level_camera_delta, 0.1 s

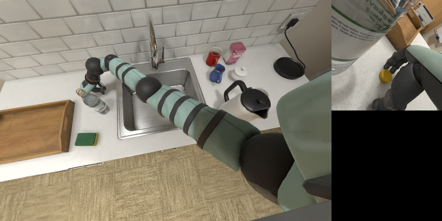R -428 598 335, -7 99 14, -90 0 -44, 66, tips 15 6 124, 24 87 125, 5 87 125, -14 87 122, -37 89 109. Base. Camera 614, 0 93 37, 100 0 0

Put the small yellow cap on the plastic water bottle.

R504500501497503499481t500511500i499490500m500489500r501490500l502491501 B500500500
